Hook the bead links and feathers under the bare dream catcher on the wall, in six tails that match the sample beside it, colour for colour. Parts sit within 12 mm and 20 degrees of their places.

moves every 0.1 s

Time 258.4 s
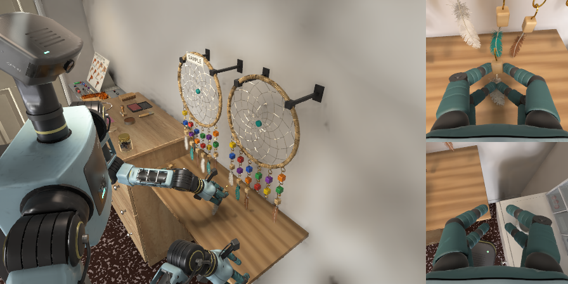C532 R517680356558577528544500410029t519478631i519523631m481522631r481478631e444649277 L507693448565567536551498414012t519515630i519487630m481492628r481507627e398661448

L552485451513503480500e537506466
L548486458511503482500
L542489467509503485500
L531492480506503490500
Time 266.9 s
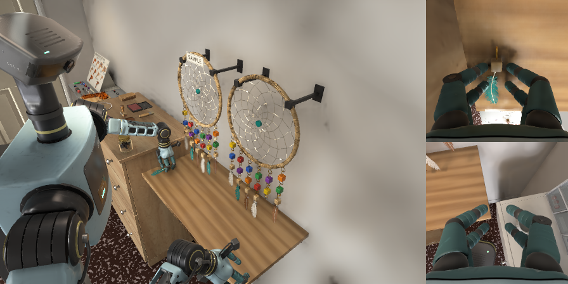C532 R517680356558577528544500410029t519478631i519523631m481522631r481478631e444649277 L437715523500600500561500421029t519523631i519478631m481478631r481522631e378631484

L499503499
hold
Lt500495500i500504500m500504500r500495500
hold
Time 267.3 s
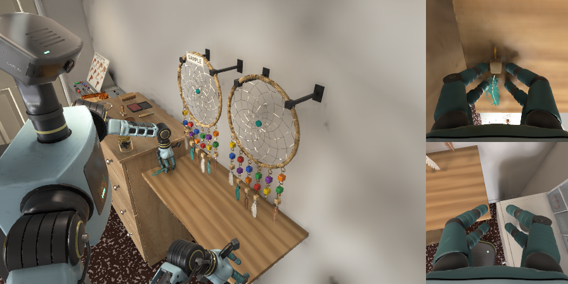C532 R517680356558577528544500410029t519478631i519523631m481522631r481478631e444649277 L437716523500600500561500421025t519520631i519479631m481479631r481520631e378631484

Lt500495500i500504500m500504500
Lt500495500i500504500m500504500r500495500
Li500504500m500504500
Lt500497499i500504499m500505499r500495499
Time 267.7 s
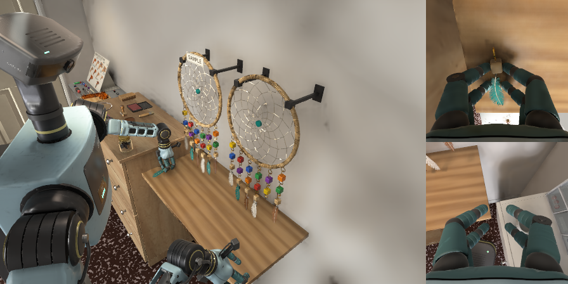C532 R517680356558577528544500410029t519478631i519523631m481522631r481478631e444649277 L437716523500600500561500421016t519515631i519483631m481483631r481515631e378631484

Lt500489495i500517493m500517493r500483493
Lt500482491i500528486m500527486r500473486
Lm500523488r500478488
Lt500485493i500525487m500514493r500487493
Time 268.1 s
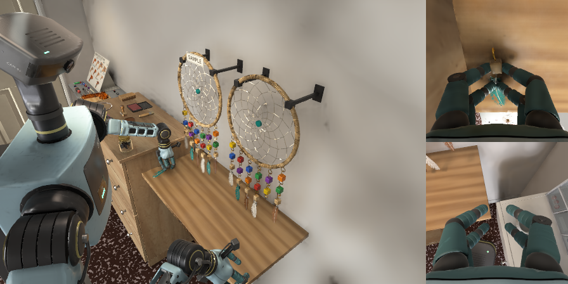C532 R517680356558577528544500410029t519478631i519523631m481522631r481478631e444649277 L437716523500600500561500421012t519514630i519485630m481491628r481506628e378631484

Lt500487494i500522489m500512494r500489494
Lt500488495i500521490m500511495r500490495
Lr500491496
Li500520490m500510496r500492496
hold
Lm500509496
hold
L502493497t500489496i500520491m500508497r500493497
L505483493501500498500
L513475484503501496500
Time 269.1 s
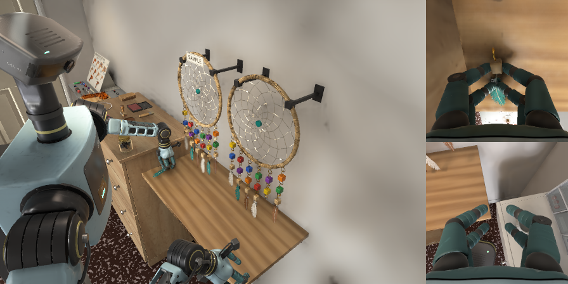C532 R517680356558577528544500410029t519478631i519523631m481522631r481478631e444649277 L438714522500600500561500421013t519514630i519485630m481491628r481507628e377631484

L522474472504501492500i500519491m500507497r500494497
L532477460506502489500t500489496i500518492m500506498
L541481450507502487500t500490496r500495498
L546484445508502486500m500505498r500496498
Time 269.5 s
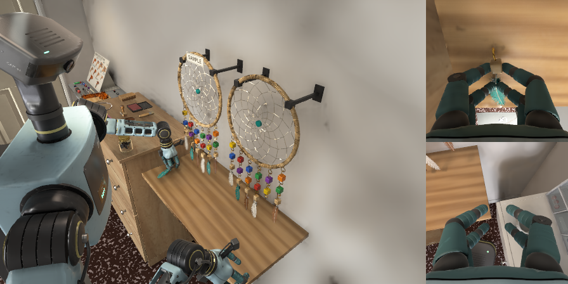C532 R517680356558577528544500410029t519478631i519523631m481522631r481478631e444649277 L447707512510599506559499419013t519514630i519485630m481491628r481507628e373630482

L548485443508502485500i500517492e501514490
L549486442508502484500m500504499r500496499
L549486442508503484500
L549485442508503484500r500497499
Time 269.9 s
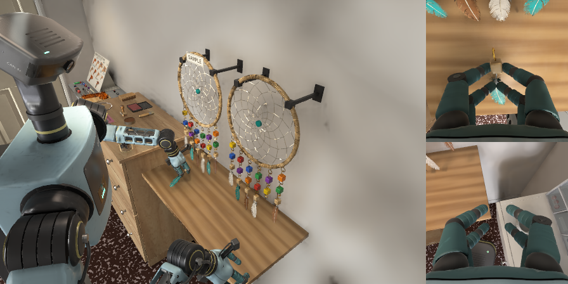C532 R517680356558577528544500410029t519478631i519523631m481522631r481478631e444649277 L464702494527595516557498418013t519514630i519485630m481491628r481507628e374636478

L549485442508503484500
L550485442509502484500t500491496i500516493m500503499r500498499e524531477
L550486442509503484500i500515493m500502499e528532474
L550486442509503484500r500499499e531531471
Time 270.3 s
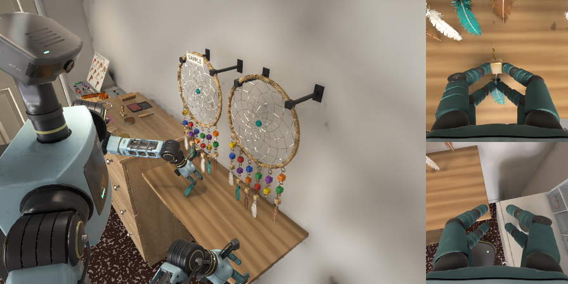C532 R517680356558577528544500410029t519478631i519523631m481522631r481478631e444649277 L479698478541588524555497416013t519514630i519485630m481491629r481507628e382646471

L549486442509503485500t500490496i500516492r500498499e533531467
L550485443509502485500t500489496i500518492m500504499r500496499e535528464
L550486443509502485500t500488495i500520490m500506498r500494498e537525462
L550486443509503484500t500487494i500521489r500494497e538521461
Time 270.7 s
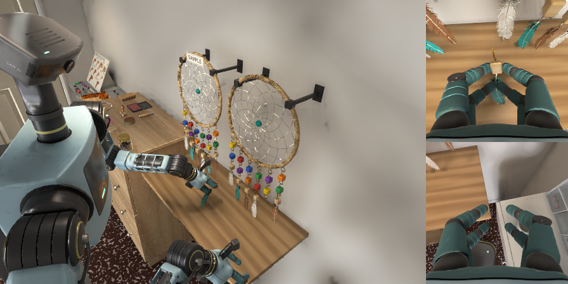C532 R517680356558577528544500410029t519478631i519523631m481522631r481478631e444649277 L499693458557576532552497415013t519514630i519485630m481491629r481507628e394656460

L550486443509503484500t500487495i500521490r500494497e538517461
L550486444509503484500t500488496i500519491r500495498e539512461
L550486444509503485500e541508461
L549487445509503485500e542504461
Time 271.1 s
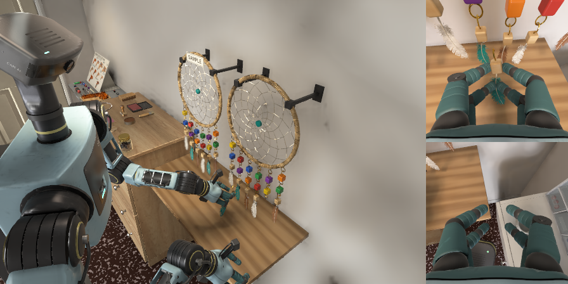C532 R517680356558577528544500410029t519478631i519523631m481522631r481478631e444649277 L514689442568563538550498413013t519514630i519485630m481491629r481507628e407661447

L549487447509503486500t500489495i500518491m500504498r500496498e543499462
L546488454509502487500t500490496i500517492m500502499r500497499e541495466
L540491464507502489500t500491496i500516493m500501500r500499499e537493473
L530495477505502492500r500499500
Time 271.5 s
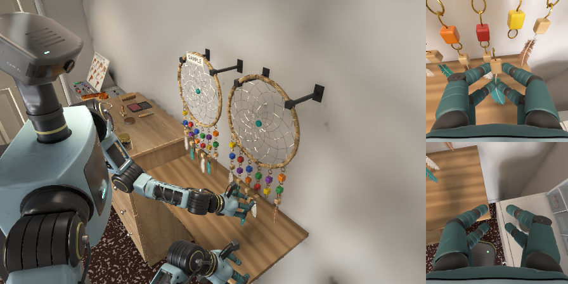C532 R517680356558577528544500410029t519478631i519523631m481522631r481478631e444649277 L532683424578546542548500412013t519514630i519485630m481491628r481507628e421660436

L519498489
L509500498t500489495i500518491m500502499r500498499
Lt500488495m500503499r500497498
hold
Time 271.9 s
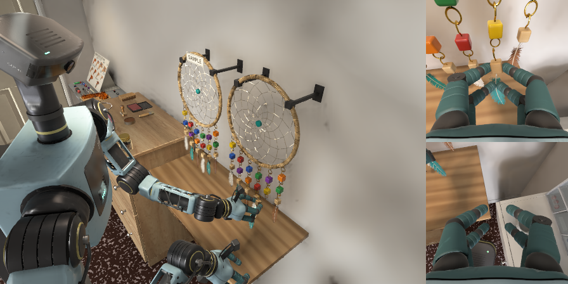C532 R517680356558577528544500410029t519478631i519523631m481522631r481478631e444649277 L538682421581542542546500411013t519514630i519485630m481491628r481507628e425659433

Li500520490m500504499r500495498
Lt500487495i500522489m500505498r500494498
Lt500487494m500506498
hold
Li500521489
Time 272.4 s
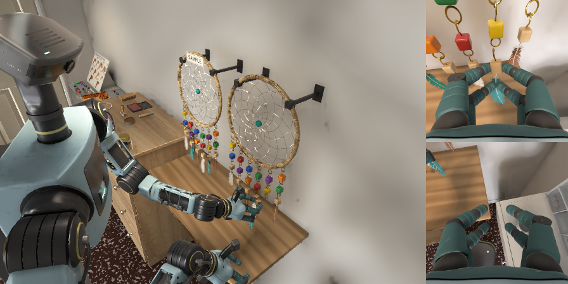C532 R517680356558577528544500410029t519478631i519523631m481522631r481478631e444649277 L538683421580542542546500411012t519514630i519485630m481491629r481507628e425659433

L498500502t500488495m500505498
hold
L498500502
hold
hold
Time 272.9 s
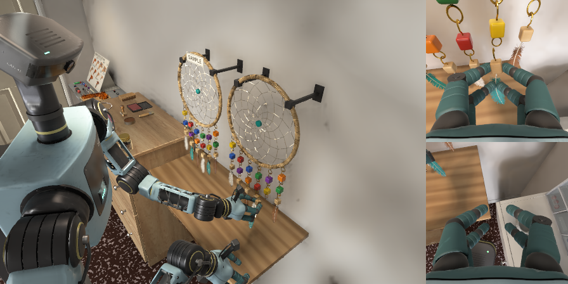C532 R517680356558577528544500410029t519478631i519523631m481522631r481478631e444649277 L538683422580542542546500411012t519514630i519485630m481491629r481507628e425659434

L499499501
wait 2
L503499501
L508500501
L512500502
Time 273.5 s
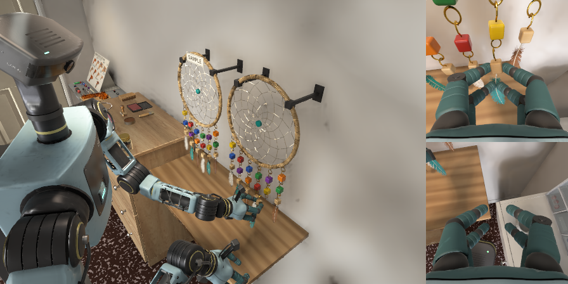C532 R517680356558577528544500410029t519478631i519523631m481522631r481478631e444649277 L539683422580542542546500411012t519514630i519485630m481491629r481507628e426658433

L512500504m500504499r500495498
L511499505
L509500505
L507501504
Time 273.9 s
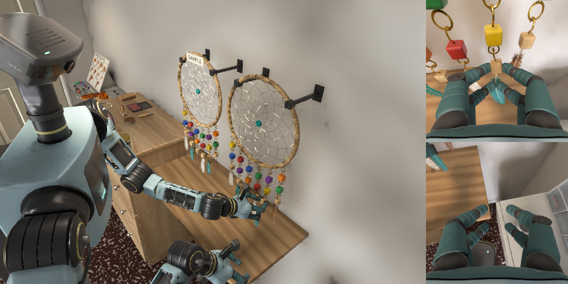C532 R517680356558577528544500410029t519478631i519523631m481522631r481478631e444649277 L543683423580542542546500411012t519514630i519485630m481491629r481507628e429657433

L504503503
L501505502
L499507501
L498507501i500520490r501496498
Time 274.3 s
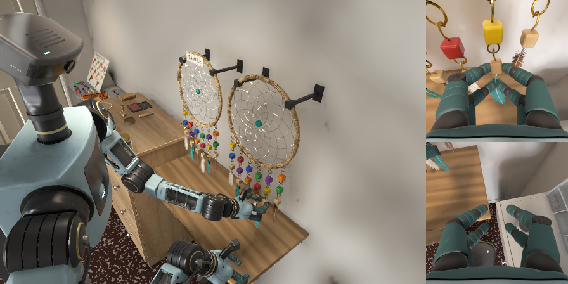C532 R517680356558577528544500410029t519478631i519523631m481522631r481478631e444649277 L544685424580542542546500411012t519514630i519485630m481491629r481507628e430657433

L498506501
L499504501
hold
hold
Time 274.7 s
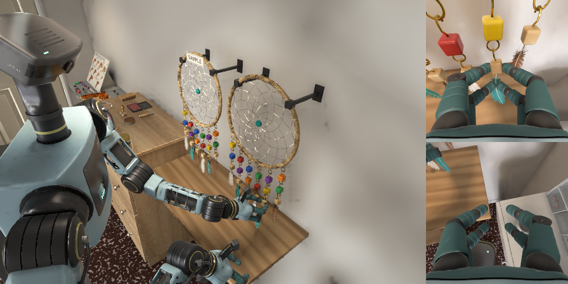C532 R517680356558577528544500410029t519478631i519523631m481522631r481478631e444649277 L544686424581541542546500411012t519514630i519485630m481491629r481507628e430657432

L499502501
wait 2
L499500501t500493497i500512495m500502499r500498499
L499499501500500500500t500499500i500501500m500501500r500499500
Lt500502500i500498500m500498500r500502500
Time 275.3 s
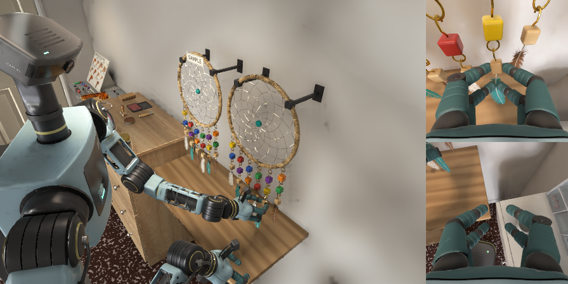C532 R517680356558577528544500410029t519478631i519523631m481522631r481478631e444649277 L544686424581541542546500411013t519514630i519485630m481491629r481507628e430657432

L498499501t500504500i500496500m500496500r500504500
L497499500t500506500i500494500m500490501r500512501
L494499499t500507501i500494500m500487502r500513502
L488498495t500504501i500497500m500490502r500511502
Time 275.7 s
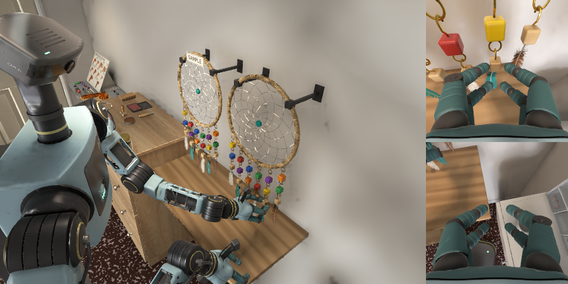C532 R517680356558577528544500410029t519478631i519523631m481522631r481478631e444649277 L544686424581541542546500411025t519520630i519479630m481483629r481515629e430657432

L480495492500500499500t500506501i500494501m500490502r500511502e487505503
L471487490501500498500t500516500i500484500m500482501r500520501
L463477490502499496500t500517500i500483500m500482500r500519500
L458464493503499494500m500486500r500514500
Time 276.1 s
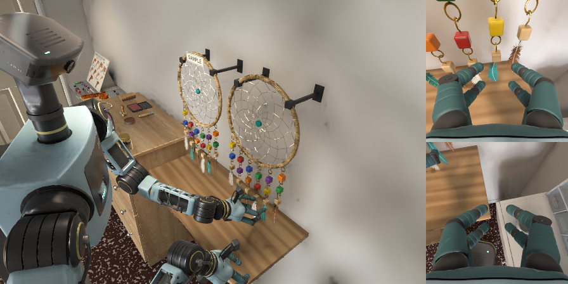C532 R517680356558577528544500410029t519478631i519523631m481522631r481478631e444649277 L536682421581540542546500411051t519534631i519467631m481467631r481533631e424659433

L455453495504499492500i500493500r500507500
L453445497505500490500e468507513
L453442497505499490500e471505513
L457445498505499490500e476503512
